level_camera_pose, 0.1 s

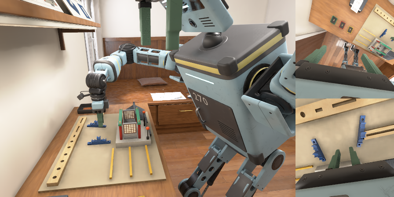R -234 416 831, 0 100 1, -12 -1 99, 29. L 18 18 376, 0 100 0, -37 0 93, 110. Base. Camera 478, -1 34 94, 100 2 0
R442604458500600501488499599029 L504505344500600500463500593110 B500500500

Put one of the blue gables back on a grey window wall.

hold
